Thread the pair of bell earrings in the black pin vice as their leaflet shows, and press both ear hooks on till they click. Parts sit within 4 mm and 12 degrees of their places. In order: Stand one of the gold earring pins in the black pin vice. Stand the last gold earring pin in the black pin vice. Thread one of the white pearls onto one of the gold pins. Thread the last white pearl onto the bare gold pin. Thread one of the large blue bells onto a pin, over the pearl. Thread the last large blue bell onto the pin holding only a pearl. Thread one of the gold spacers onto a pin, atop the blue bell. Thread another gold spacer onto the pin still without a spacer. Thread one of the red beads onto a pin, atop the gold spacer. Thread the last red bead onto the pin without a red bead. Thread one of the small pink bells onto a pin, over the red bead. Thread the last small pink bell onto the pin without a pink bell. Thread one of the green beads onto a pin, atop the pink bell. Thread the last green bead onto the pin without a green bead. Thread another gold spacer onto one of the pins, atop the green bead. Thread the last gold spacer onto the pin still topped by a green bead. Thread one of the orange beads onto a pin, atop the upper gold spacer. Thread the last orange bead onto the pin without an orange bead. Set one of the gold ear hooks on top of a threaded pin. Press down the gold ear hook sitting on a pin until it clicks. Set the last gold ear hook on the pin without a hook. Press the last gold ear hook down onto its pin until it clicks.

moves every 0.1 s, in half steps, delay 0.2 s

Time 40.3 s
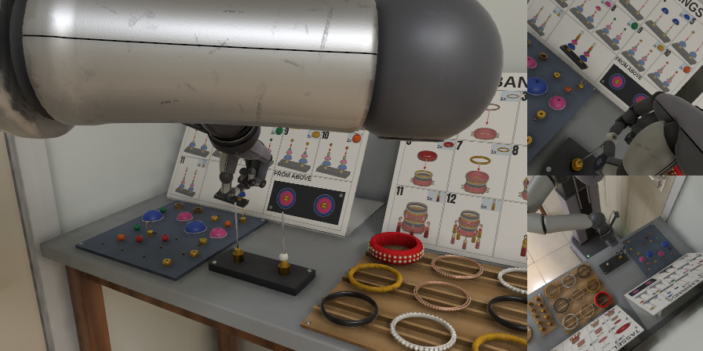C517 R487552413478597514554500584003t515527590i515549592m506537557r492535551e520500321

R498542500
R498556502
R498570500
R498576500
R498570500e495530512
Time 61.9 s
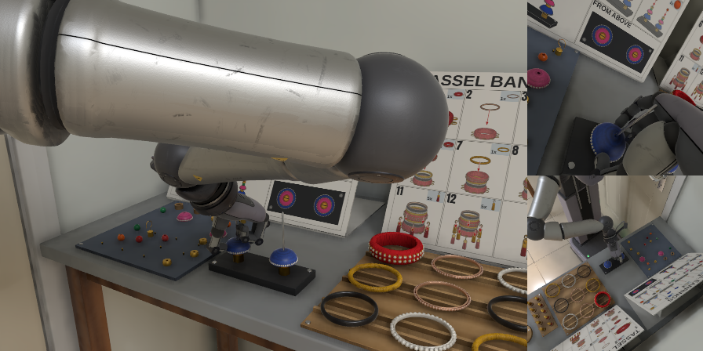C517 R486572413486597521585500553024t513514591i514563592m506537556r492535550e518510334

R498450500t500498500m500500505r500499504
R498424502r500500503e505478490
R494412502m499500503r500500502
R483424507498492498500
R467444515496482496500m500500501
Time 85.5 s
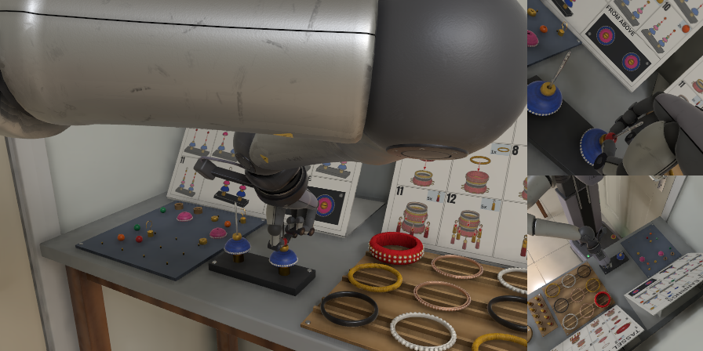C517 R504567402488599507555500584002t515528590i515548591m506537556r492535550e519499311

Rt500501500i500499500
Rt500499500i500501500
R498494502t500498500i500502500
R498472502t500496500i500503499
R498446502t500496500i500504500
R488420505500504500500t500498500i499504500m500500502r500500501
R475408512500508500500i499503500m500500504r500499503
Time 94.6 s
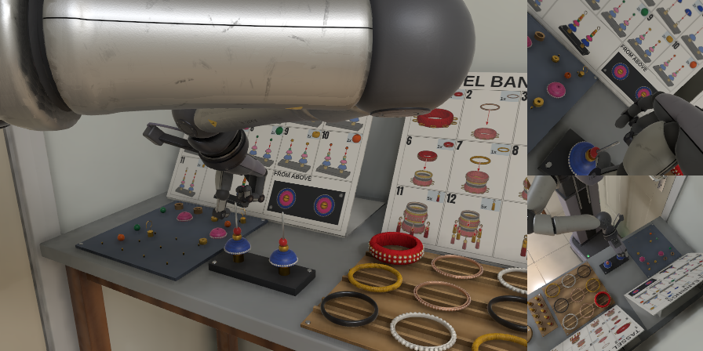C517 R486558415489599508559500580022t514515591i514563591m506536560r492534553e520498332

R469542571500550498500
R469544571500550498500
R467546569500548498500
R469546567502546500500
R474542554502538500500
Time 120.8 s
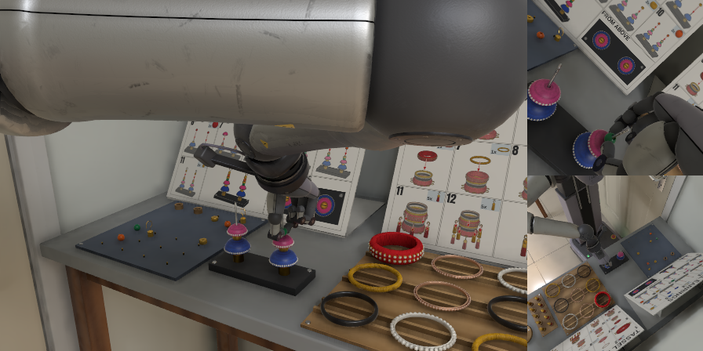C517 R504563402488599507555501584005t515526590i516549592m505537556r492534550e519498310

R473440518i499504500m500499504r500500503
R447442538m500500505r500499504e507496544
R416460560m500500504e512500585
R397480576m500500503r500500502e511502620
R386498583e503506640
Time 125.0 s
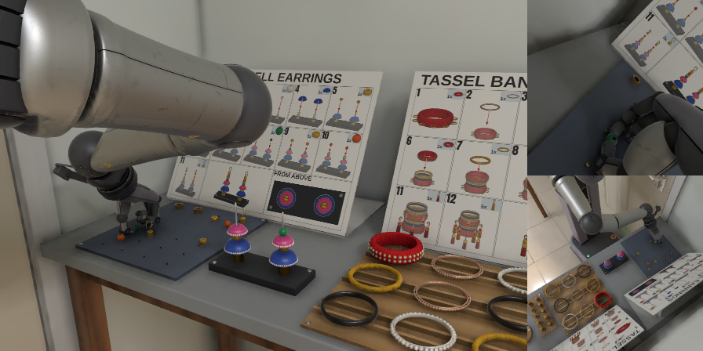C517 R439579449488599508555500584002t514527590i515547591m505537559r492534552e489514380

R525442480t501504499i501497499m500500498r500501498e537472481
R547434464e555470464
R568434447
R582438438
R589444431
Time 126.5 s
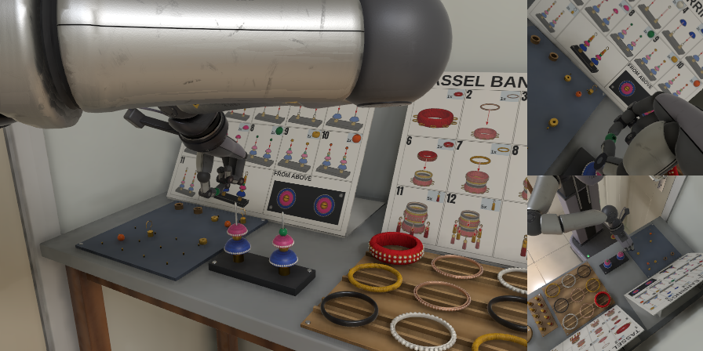C517 R481553418488599508555500584002t515528590i516547592m505537556r492535550e519497338

hold
hold
R500498500
hold
hold
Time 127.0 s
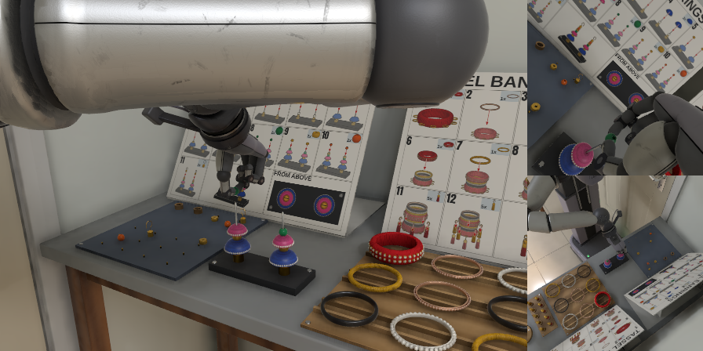C517 R487551413488599508555500584002t515528590i516547592m505537556r492535550e520496327

R498508500
R498518500
R498522498
R498524500
R500532500
R500542500
R498546500
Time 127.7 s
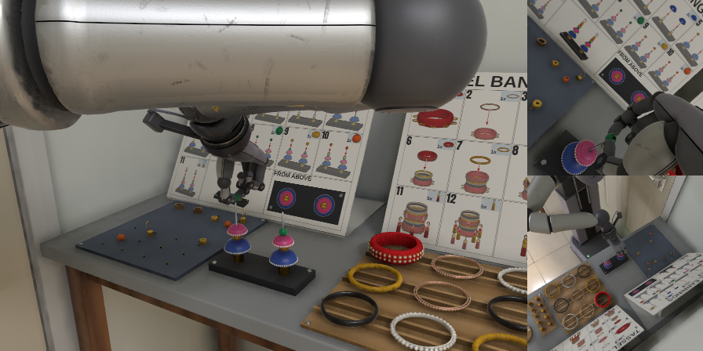C517 R487554413488599508555500584002t515528590i516547592m505537556r492535550e520497328

R498542500
R498528500
hold
hold
hold
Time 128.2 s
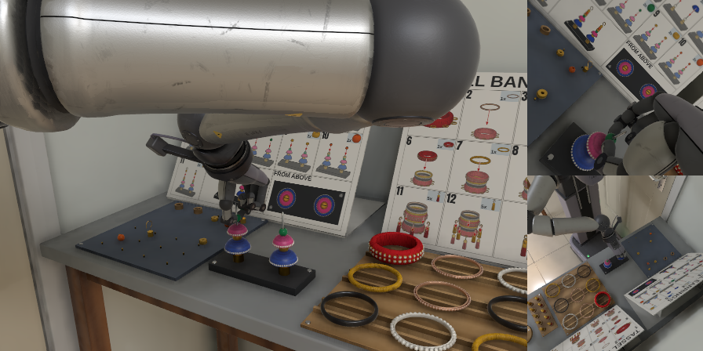C517 R487562413488599508555500584002t515528590i516547592m505537556r492535550e520499329

hold
Rt501502499
Rt500501500i500499500
Rt500499500i500501500
R498496500t500498500i500502500
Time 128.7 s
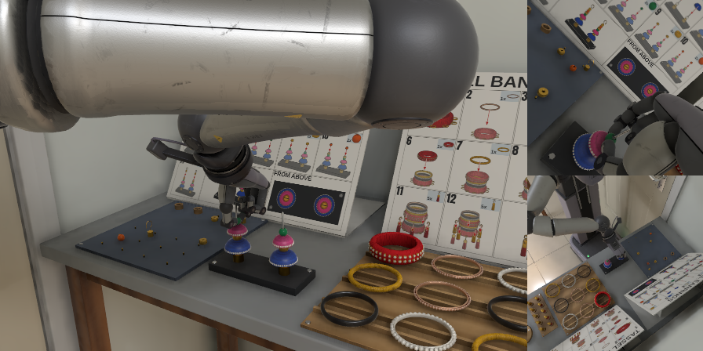C517 R487563413488599508555500584002t515528590i516547592m505537556r492535550e520499329

R498480500t500497500i500503500
R496464504500502500500t500495501i500504500e500496498
R490468523500510500500t500496500i499506499m500500503r500499503
R484486547498520500500t500499500m500500505r500499504
R476510574498532500500m500500505r500499504
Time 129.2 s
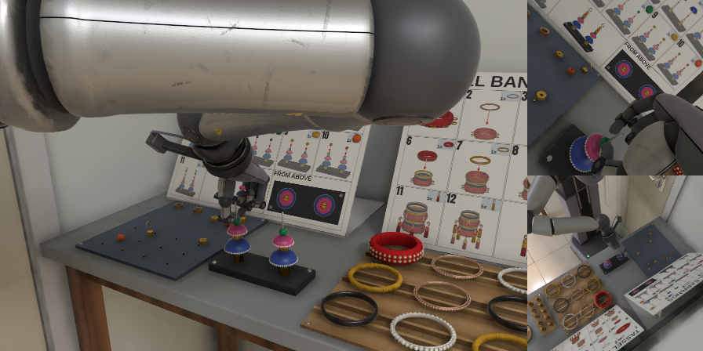C517 R487560414488599508556500583008t515523591i516552592m505537556r492535550e520499329

R471524594498540500500i499501500r500500503
R466532603500544498500m500500502
R464534605500544498500e444532635
R462536605502544498500
R462536605502546500500
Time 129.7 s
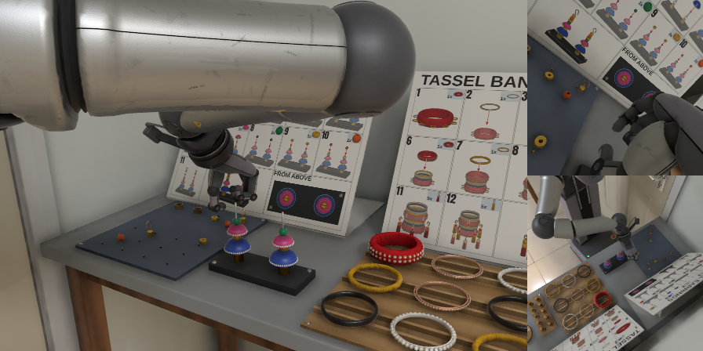C517 R483562427490599509571501571010t515523591i514556592m505536562r492534555e516501348

R464538603502544500500
R465538597500542500500
R472534578500534498500
R478528558502526498500
R486518533
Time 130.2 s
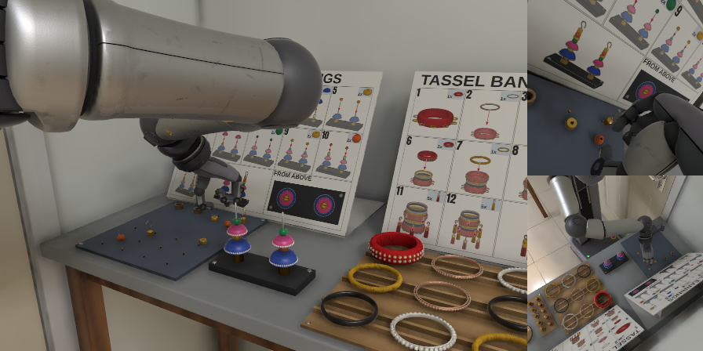C517 R476570450493599511590501544010t515523591i514556592m505536562r492534555e501507371

R493508517502508500500
hold
hold
hold
hold
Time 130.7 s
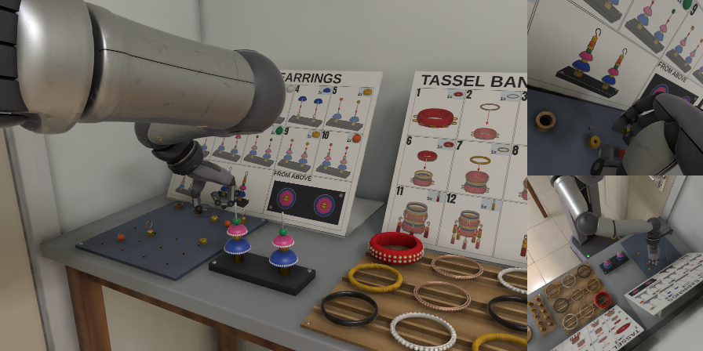C517 R474573456495599512594501535010t515523591i514556592m505536562r492534555e493510379

R496512502
R494526506
R494534506
R496532506
R496522502
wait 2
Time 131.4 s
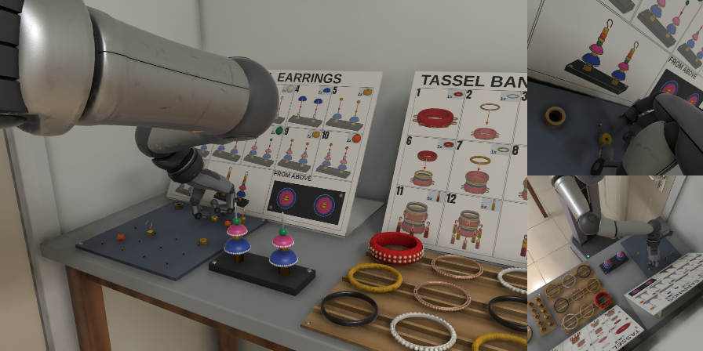C517 R474578457495599512594501535010t515523591i514556592m505536562r492534555e490512380

hold
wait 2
Rt500505500i501495500
hold
Ri501495500
Ri500495500
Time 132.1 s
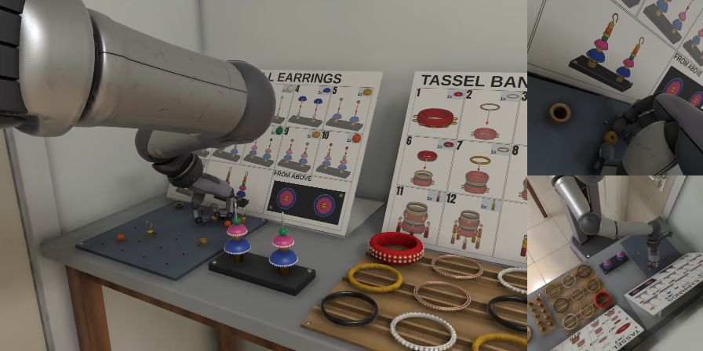C517 R473579457495599512594501535009t515524590i515555592m505536562r492534555e490513380

Rt500498500i499500500
Rt500499499i500499499m500500499
Rt500501498i500497498m500500497r500500497
hold
Rt500503499i500496499m500500497
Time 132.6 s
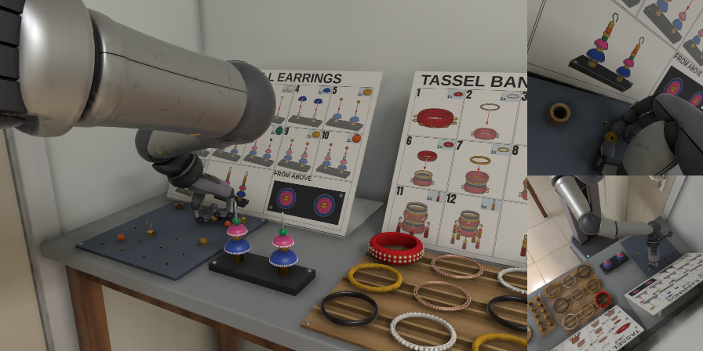C517 R473579457495599512594501535004t515527590i515550591m505536562r492534555e490513380

R498494500t500504499m500500497r500500498
R500480498r500500498e508498495
R503462490500496500500i501497499m500500497r500500498
R518448467500490500500r500500498
R532440441500480500500r500501498
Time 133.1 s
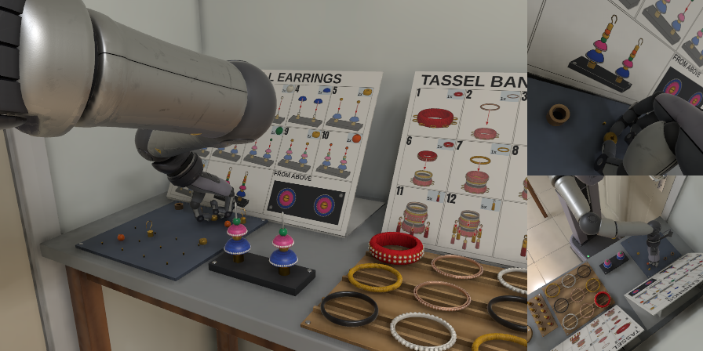C517 R473578457495599512594501535003t514528590i515549591m506536557r492534551e490513380

R546438416500472500500t501504499i500496498m500501499
R553438400500468500500
R556440391500466500500e593460379
R558440389500464500500e584462365
R558444389500464500500e571466356
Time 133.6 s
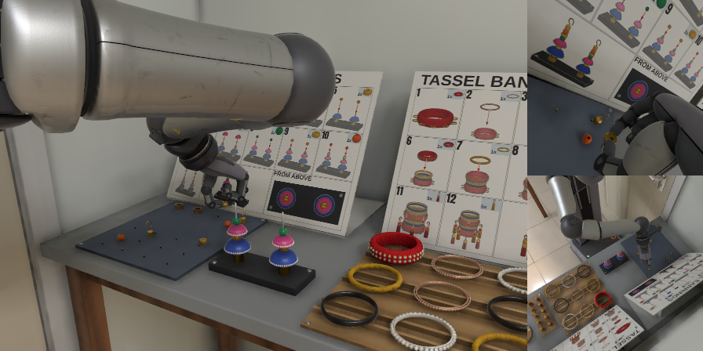C517 R481567444493599512587500549003t515528590i515549591m506537555r492535549e504506369

R558446387500462500500e558468345
R557448385498462500500
R558450387498462500500
R558456389500464500500
R554462396500466500500
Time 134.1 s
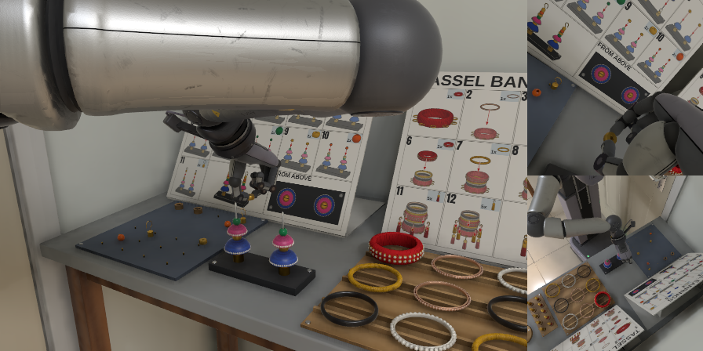C517 R493556422490599510572500569003t515528590i515549591m506537554r492535549e519499340

R546476412500472500500
R533490433500478500500
R519498460500486500500
hold
hold
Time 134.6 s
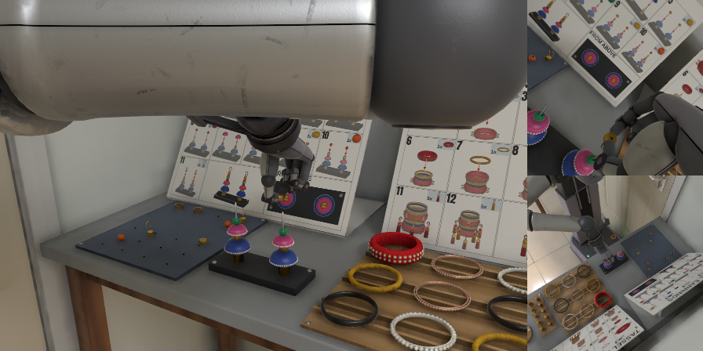C517 R503551404489599508556500583003t515528590i515549591m506537554r492535549e519496311

hold
hold
R498510500
R498520500
R498528502
R498532502
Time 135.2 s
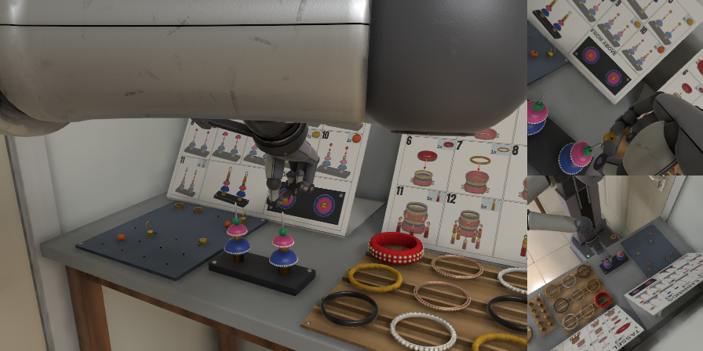C517 R504551402488599508555500584003t515528590i515549591m506537554r492535549e518496307

R498536500
R498538500
R498530500
hold
hold
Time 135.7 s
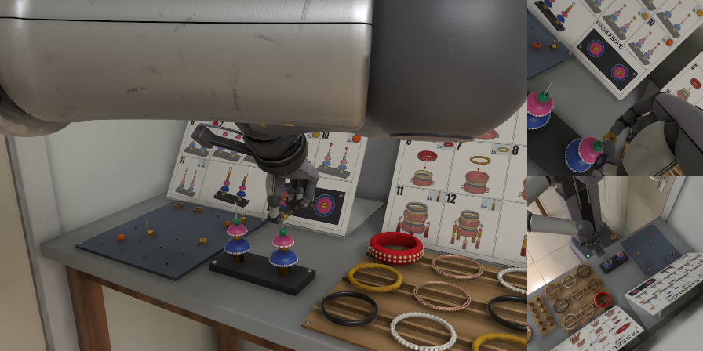C517 R504558402488599508555500584003t515528590i515549591m506537554r492535549e518497309

hold
hold
Rt500503499i500497499
Rt500501500i500499500
Rt500499500i500501500
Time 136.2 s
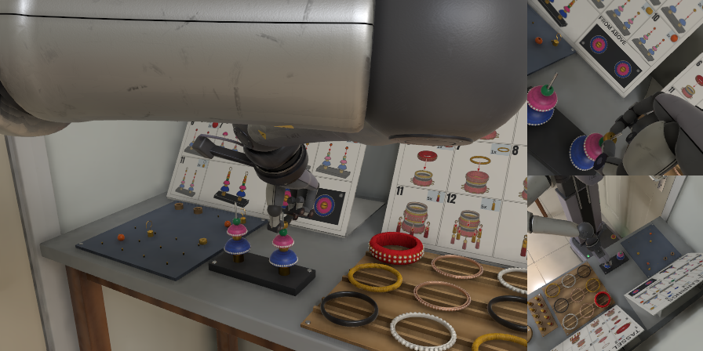C517 R504560402488599508555500584003t515528590i515549591m506537554r492535549e519497309

R498496502t500498500i500502500
R494480504500498500500t500496500i500503499
R489464511500492500500t500495500i500504499
R474456526500482500500t500497500i499505500m500500502r500500502
R457458541500470498500t500499500m500499504r500499504
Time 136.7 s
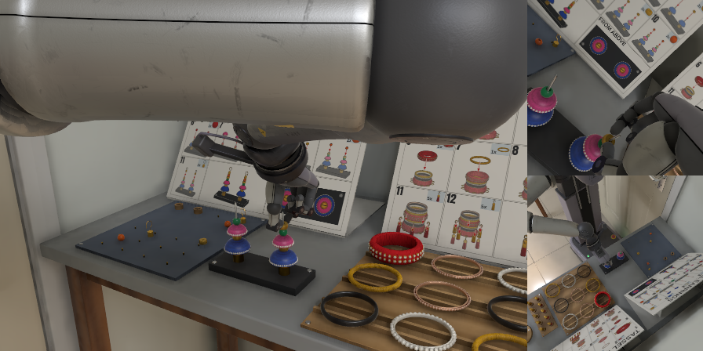C517 R504560402488599508555500584006t515525590i515551592m506537554r492535549e519497309

R442470555500460498500m500499506r500499505
R435482563500454500500r500499504
R433494567500452500500m500500503e506502574
R431502567500450500500m500500502r500500502e504504580
R431512567500450500500e500508582
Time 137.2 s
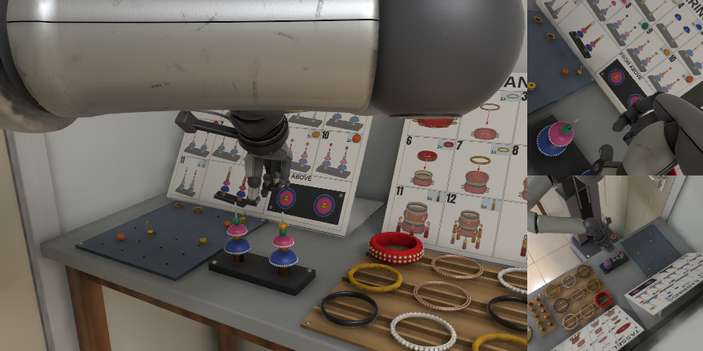C517 R494553411487599505534500594011t515523590i514556591m505536561r492534554e520496317

R431520567500452500500
R431534567500452500500
R431548567500452500500
R436570561500456500500
R444586552502462500500
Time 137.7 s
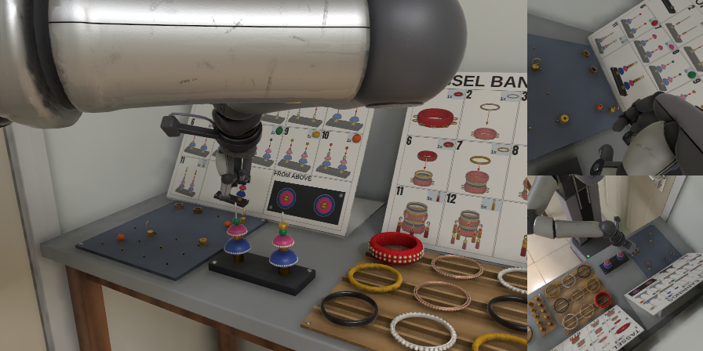C517 R481556424487599500501501600011t515523590i514556591m506536562r492534556e520497333

R461584537502474500500
R475572520502484500500e485534537
R489546509e491526517
hold
hold
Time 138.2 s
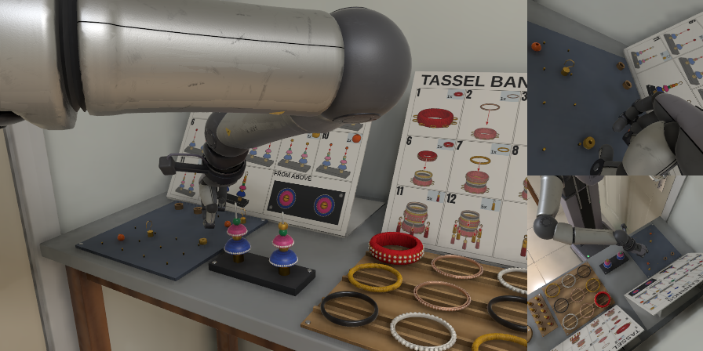C517 R473571433487599497480500598011t515523590i514556591m506536562r492534556e516502348

R498500500500500500500
hold
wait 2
R494512498
R490526499
R488534499
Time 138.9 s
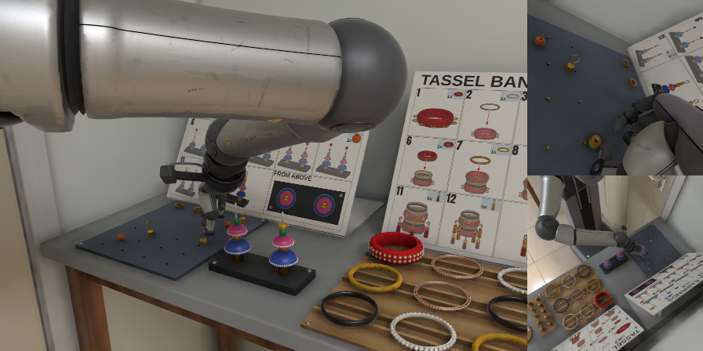C517 R472573433487599497479500598011t515523590i514556591m506536562r492534556e515504349

R490532499
R494522498
hold
hold
hold
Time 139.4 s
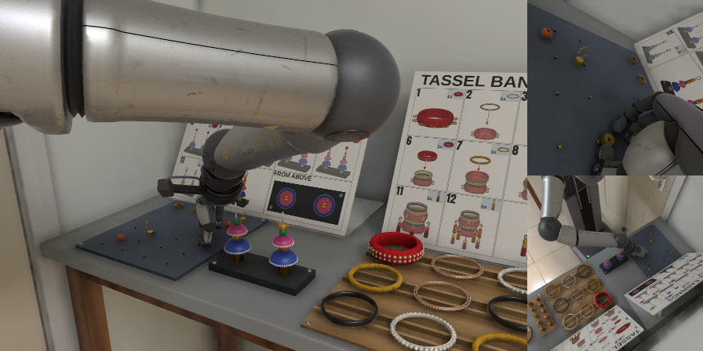C517 R471578433487599497479500598011t515523590i514556591m506536562r492534556e515506351

hold
Rt500505500i501495500
hold
Ri501495500
Ri500495500
Ri500495500
